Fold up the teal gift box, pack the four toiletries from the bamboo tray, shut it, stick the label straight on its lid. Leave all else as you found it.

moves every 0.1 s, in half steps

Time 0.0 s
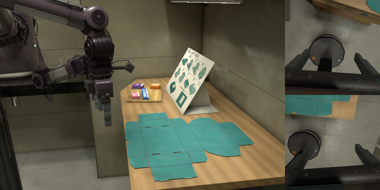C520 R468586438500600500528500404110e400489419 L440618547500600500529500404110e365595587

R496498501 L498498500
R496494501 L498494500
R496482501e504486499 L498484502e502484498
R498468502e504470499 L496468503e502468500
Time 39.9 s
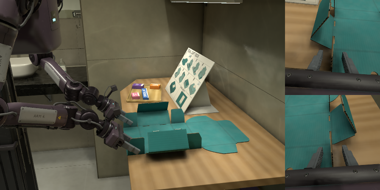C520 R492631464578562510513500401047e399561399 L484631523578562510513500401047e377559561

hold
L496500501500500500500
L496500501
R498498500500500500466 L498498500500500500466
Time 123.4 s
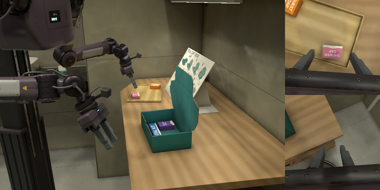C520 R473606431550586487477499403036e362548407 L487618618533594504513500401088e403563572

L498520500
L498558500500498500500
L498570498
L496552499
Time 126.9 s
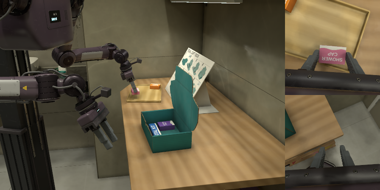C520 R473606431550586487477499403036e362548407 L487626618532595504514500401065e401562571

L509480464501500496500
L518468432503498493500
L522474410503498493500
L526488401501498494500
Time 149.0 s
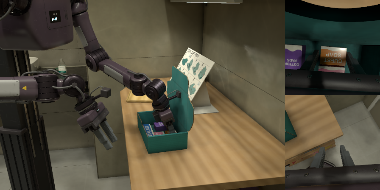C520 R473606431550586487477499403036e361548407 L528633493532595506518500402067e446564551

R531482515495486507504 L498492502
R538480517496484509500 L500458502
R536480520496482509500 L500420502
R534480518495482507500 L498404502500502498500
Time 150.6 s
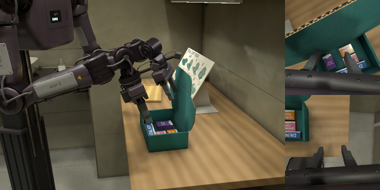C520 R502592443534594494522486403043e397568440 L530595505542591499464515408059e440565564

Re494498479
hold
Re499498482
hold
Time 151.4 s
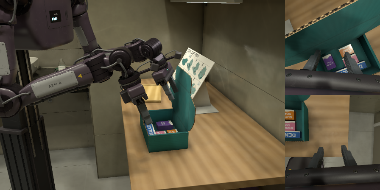C520 R501592442535594494522486403043e397567433 L531594505542591499465516408059e441564564

R513490506496492503500e533498492 L503488526504514497500
R527484511497488505500e551498501 L508478545507528497500
R534480518495486507500e558496505 L511476559509534496500
R532482516495486507500e554496508 L511480561509532494500
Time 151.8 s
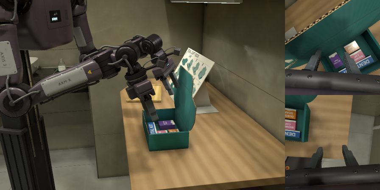C520 R507590444532595494530484406047e405566433 L533591514543590496449520416055e435566562

R518488509497490505500e537496503 L507488539507518495500
R505496503e518496499 L501494514
R498500498500500500503e511496496 L498496502502500500496
R509492502498496502500e522496500 L504494522504510499500
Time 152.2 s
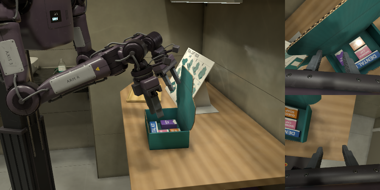C520 R509588446530595494534483408047e410566432 L534589519544589495443524421050e432566561

R522484510497488505500e542492506 L512490553507524497500
R533482514495484507500 L516490576509532494500
R534482516495484507500 L518494584509534494500
R523486512497490505500 L511498561507524497500
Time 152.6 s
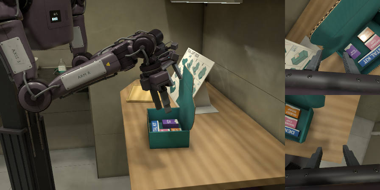C520 R516585448526596494545482412050e420563433 L537588534546588490428530437050e429567550

L502498524
R498498498
hold
L496498499500500500500
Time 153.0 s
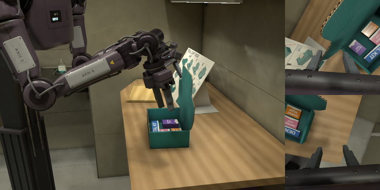C520 R517584449525597494546482413050e421563434 L538588537546588490426531441050e429567548

hold
R500498500
R502500498
hold
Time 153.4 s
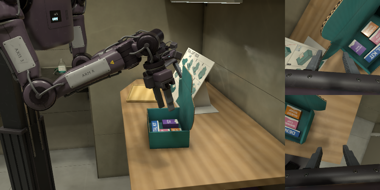C520 R518585449525597494546482413050e422563434 L538588537546588489426531441050e429567548

hold
hold
R498498500 B497498502
B490495507
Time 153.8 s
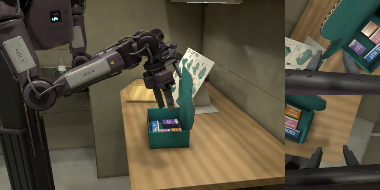C520 R517585449525597494546483413050e421563434 L537588537545588490426531440050e429567548

B480491513
B471486520
B463481525
B456477530
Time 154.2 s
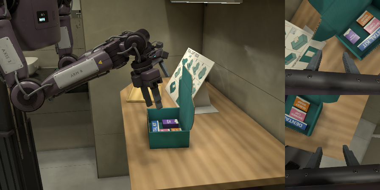C520 R505584454526597496552482416050e412563432 L519588543546588492430531436050e413567546

B450475534
B446473538
B443470540
B441469541
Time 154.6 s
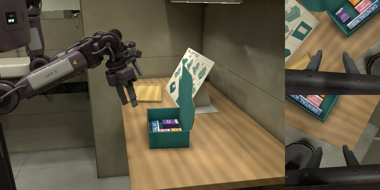C520 R484585460526597499561482423050e395563428 L487588550547588498438531428050e383567542

B441469541
B442470540
B444471539
B448473536
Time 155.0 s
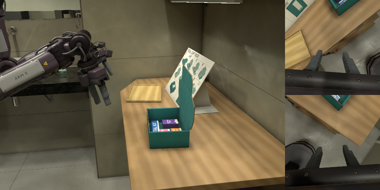C520 R461584463526596502570482431050e376563421 L453588553547588504447531421050e350567532

B453476533
B460480528
B467484523
B476488517
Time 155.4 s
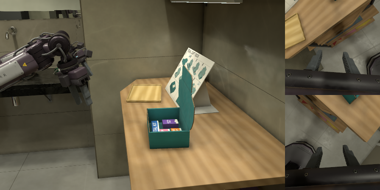C520 R445584464526597504576482437050e364563415 L430588553546588508454531417050e328567524

B484492511
hold
B502499501
L500500502 B510497500
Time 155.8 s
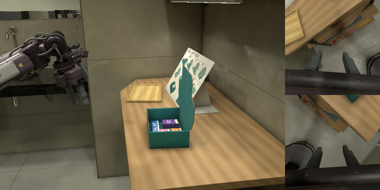C520 R444584464526597504577482438050e361563414 L428588553546588508455531416050e324567521

B517494500
B524492500
B530490500
B536488500
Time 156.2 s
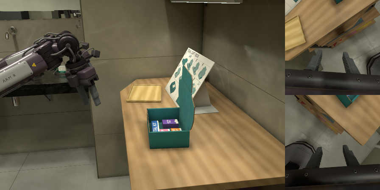C520 R456584463526597504577482438050e372563412 L440588552546588508455531416050e334567520

B541486500
B545485500
B547484500
B549483500
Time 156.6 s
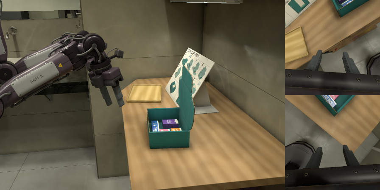C520 R477585460526597504577482438050e392563409 L461588549546588508455531416050e354567517

B550483500
B550483500
B548484500
B546484501
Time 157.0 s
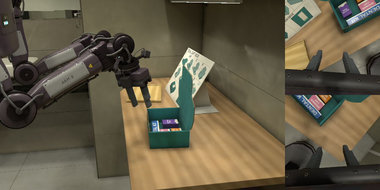C520 R500585456526597504577483438050e414563405 L484588545546588508455531416050e376567513

B543485501
B539487500
B533489500
B527491500
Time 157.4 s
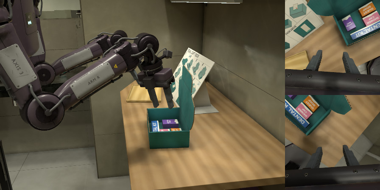C520 R517585453525597505577483438050e432563402 L501588542546588508455531416050e394567510

B521493500
B514496500
B506498500
hold
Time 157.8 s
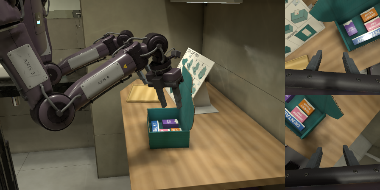C520 R522585453525597504577483438050e439563401 L506588542546588508455531416050e401567509

hold
hold
hold
hold
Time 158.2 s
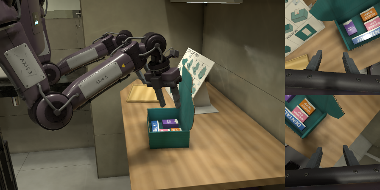C520 R521585453526597504577482438050e439563402 L505588542546588508455531416050e401567509

hold
hold
hold
hold
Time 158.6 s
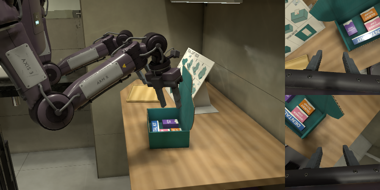C520 R522585453526597504577482438050e439563402 L505588542546588508455531416050e401567509

hold
B500504498
B499513494
B499525489
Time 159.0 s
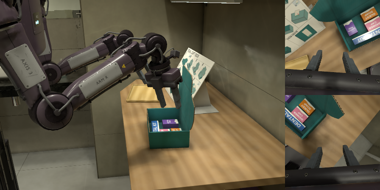C520 R521585453526597505576483437050e438563404 L506588542546588508454532417050e401567511

B499536485
B499545481
B498551478
B498555477
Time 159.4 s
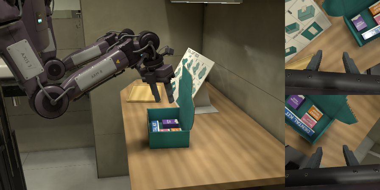C520 R517585467526597502572482433050e432563419 L507588557547588505449531420050e401567528

B499555477
B499553477
B499548479
B499541482
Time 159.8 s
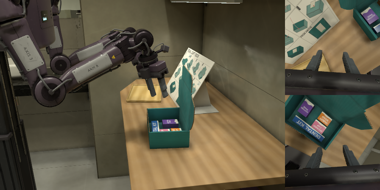C520 R513585481526597501567482428050e425563439 L510588571547588502444531423050e402567550

B499531487
B499520491
B500509496
hold
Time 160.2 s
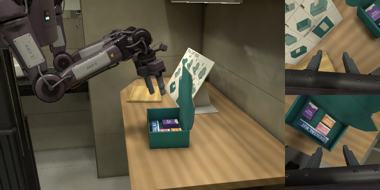C520 R512584485526597500566482427050e422563447 L511588575547588500442531425050e402567560

hold
hold
hold
hold
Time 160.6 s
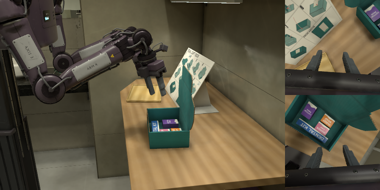C520 R513585484526597500566483427050e423563447 L511588574547588501442531425050e403567559

hold
hold
hold
hold
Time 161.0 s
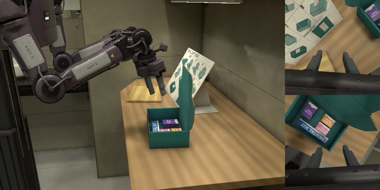C520 R512585484526597500566482427050e423563447 L511588575547588501442531425050e403567559

hold
Le514498512
Le520498519
Le522498518
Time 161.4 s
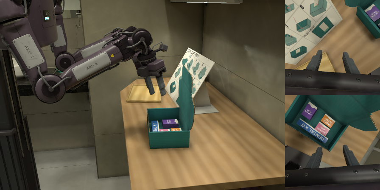C520 R512585484526597500566482427050e423563447 L511588575547588501442532425050e404567561

Le521498516
Le521496516
R506496491 L504494491498500500500e530494509
R536488463504498501500 L528482466492502501500e554488476
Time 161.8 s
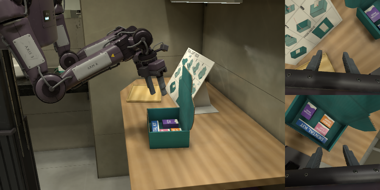C520 R514584483526597500566483427050e423563447 L512587573547588500442530424050e408566564

R566482439509496502500 L552474439487506505500e576480449
R579482430511496504500 L564472427483508505500
R579486432511496504500 L567476424481508506500
R574488439513494504500 L567482422476508504500
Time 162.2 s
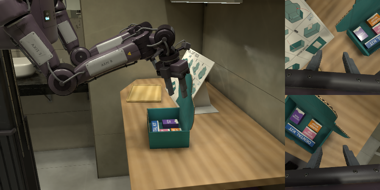C520 R532581468522597510569491428050e433558455 L527582557543589484437517425050e425561553

R565498455515494503500 L563494425472510505500
R546526483515494503500 L552522439471510506500e559468509
R527552505513494504500 L541544456472508505500
R515562515506496501500 L529554470484504503500
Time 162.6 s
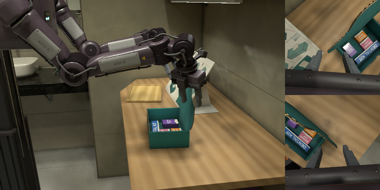C520 R542589465518596521572502431050e442551461 L539588545537586464431499427050e436554553

R509552515 L521548480
R500530508 L507530493
hold
hold
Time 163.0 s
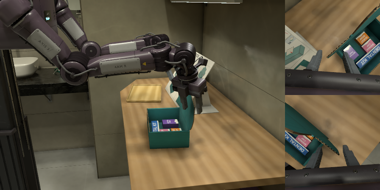C520 R542595467519596521573501431050e442551463 L541594543537585464431499427050e436555557

hold
R500498498
R500498500500500500497 L496498501500500500497
R496498499 L494498499
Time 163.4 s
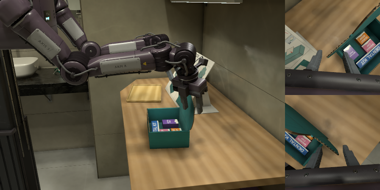C520 R543595467519596521572501431050e442551462 L541594543537585464431499427050e436555558

R490498500 L489498498
R484498501 L486498499500500500497
R482498501500500500497 L483496497500500500497
R480498504 L479498494500500500497
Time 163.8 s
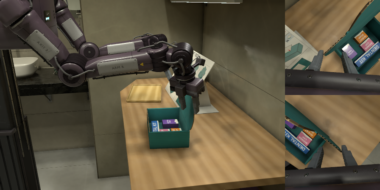C520 R540594467519596521572501431044e440553463 L538594542537585464431499427043e435556556

R475498509500500500497 L474498491500500498497
R476498511 L471498487500502498497
R476498513502500498497 L475498484
R483498509 L484498489500500500497
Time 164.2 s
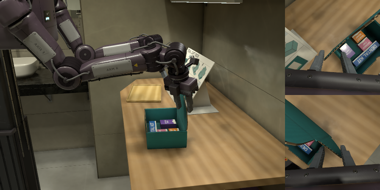C520 R535594469520596521572500431039e435555464 L533594540538585464431500428037e430558553

R493500503500500500497 L493498495
L498500498500500500497
R498500500500500500497
L496498501500500500497
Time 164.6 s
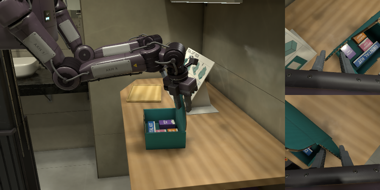C520 R535595470520596521572500431033e435556464 L533594540538585464431500427031e430559553

R496498501500500500497
L496498499500500500497
R498498498500500500497
R498498498 L498498498500500500497
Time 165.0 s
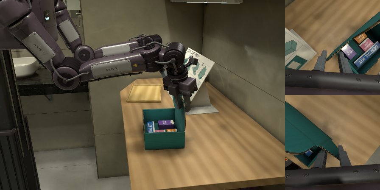C520 R535594470519596521572500431027e435556464 L533594540538585464431500427026e429559553

R498498498500500500497
L498498498500500500497
R498498500500500500497
L498498500500500500497
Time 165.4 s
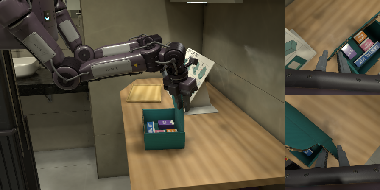C520 R535594469519596521573501431022e435556464 L533594540538585464431500427022e429559553

R498498500500500500497
L498498500500500500497
R498498498500500498497
L498498498500500500497
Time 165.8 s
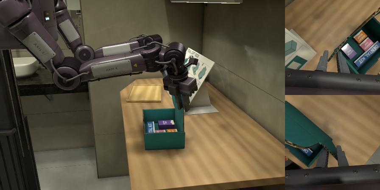C520 R535594470519596521573500432019e435556464 L533594540537585464431500428020e430558553

R498498498500502500497
L498498500500500500497
R498498500500500500497
L498498500500498498497
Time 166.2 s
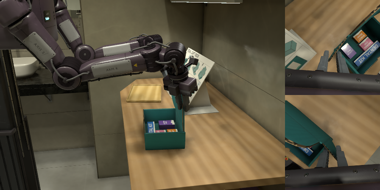C520 R535594469519596521573501431017e435556464 L533594540537585463431499428018e430558553

R498498500500502498497
L496498501500498500497
R498498498500500500497
R498498498500500500500 L498498500500500500497
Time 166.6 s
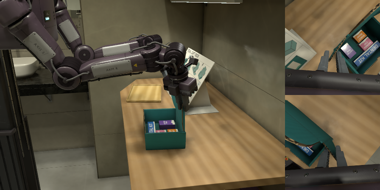C520 R535594470519596522573501432015e435556464 L533594540538585464431499428017e430559553

R498498498500502498497
R496498501500506498500 L496498499500494500497
R493498503500518498497e486508492 L491498496500480498500
R485500509499530496500 L486498490499470496500
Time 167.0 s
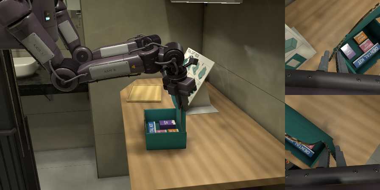C520 R535594470522596519566500425013e433557463 L532594539541585467438500422016e427560553

R480500512501536496497 L483500483501466494497
R481500516501536496500 L482500481501464494497
R485502515501534494497 L485500483499464494497
R488502514501534494500 L488500482497466493500
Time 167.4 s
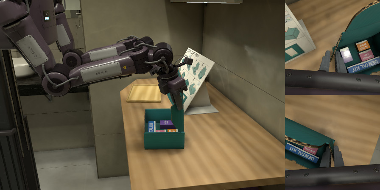C520 R531594473530594513544498410007e426561461 L529594536552583480461502408012e415565561

R488504512501536494497 L488500482497466493497
R486506515502534491500 L486502482498466490500
R489506508503522493500 L490502490499476492497
hold
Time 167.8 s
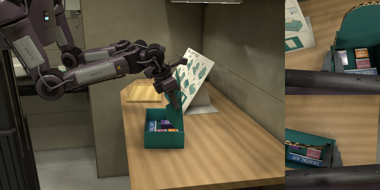C520 R529595475537592508525498403003e422563458 L527595533559580490480502402005e411565572

hold
R498504498500502502500
hold
hold
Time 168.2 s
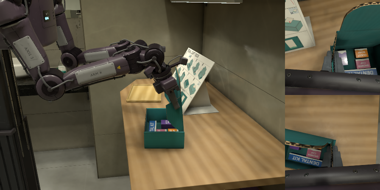C520 R529595475537593507525498403003e422563457 L527595533559580489480502402005e411565572

R498498500500500500500 L498498500500500500500
hold
L498498500500500500497
hold
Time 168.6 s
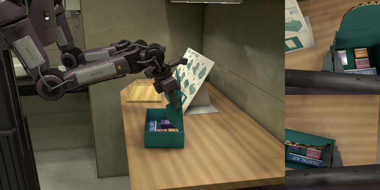C520 R529595475537593507525498403003e422563457 L527595533558580489479501402004e411565571

hold
R493502503501512496500 L494502499499486494507
R489508504502524491500 L489504498498472490507
R483510507506528487500 L485506495499468484500
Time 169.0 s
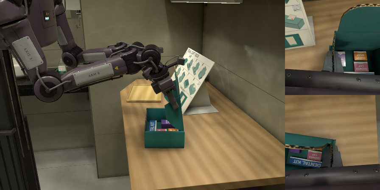C520 R528595476542591504514498401003e420564456 L526595532564577495491501400002e411564576

R481514508507528482500 L482510493496470480500
R477520508506522479500 L478516492496478476500
R475524507505516475500 L476520492497484474500
R474530503505510471500 L475522495498490470500
